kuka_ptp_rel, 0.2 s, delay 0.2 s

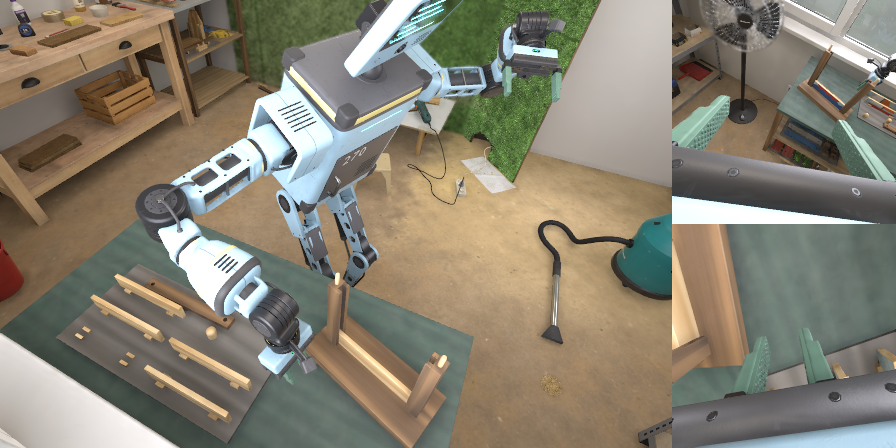R joints -6 87 14 104 -96 67 4, 406 -536 126, 18 5 -98, 16 -99 -2, 32. L joints 88 66 -16 124 -74 76 11, 419 243 527, 54 -69 -48, -77 -63 5, 110. Torso joints 448. Base. Camera 689 -727 930, -49 51 -71, 70 71 3

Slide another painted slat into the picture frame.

R: PTP_REL {A1 -5.57, A2 -8.87, A3 10.87, A4 0.85, A5 -2.35, A6 3.22, A7 -8.78}
L: PTP_REL {A1 -0.04, A2 -0.02, A3 -0.03, A4 0.09, A5 -0.06, A6 -0.02, A7 0.08}
